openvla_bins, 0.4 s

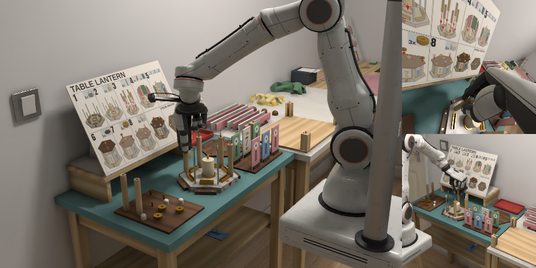R -53 39 1573, 3 94 35, -5 -35 94, 7, tips 22 50 177, 34 78 178, 9 79 178, -14 61 80, -31 59 75. Base. Camera 720, -3 -93 -35

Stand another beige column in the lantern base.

128 136 131 128 128 128 0 128 128 128 128 128 128 128 128 128 128 128 128 128 128 128 128 128 128
